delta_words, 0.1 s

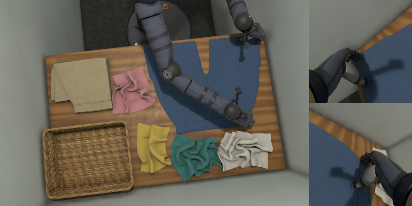R 438 1153 43, 2 100 -1, 96 -2 -28, 85, tips 15 -4 125, 21 97 125, 4 97 125, -13 97 122, -28 96 107. L 504 1153 446, 2 100 0, -100 2 -4, 85, tips 15 3 124, 21 -96 126, 4 -97 126, -13 -98 122, -27 -96 107. Base. Camera 1169, 0 100 10, 100 0 0

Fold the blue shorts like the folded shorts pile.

R down 3 tipaway 0 close 3t500503500i500497500m500498500r500498500l500499500 L down 2 tipaway 0 close 3t500497500i500502500m501502500r500503500l499500500 B500500500
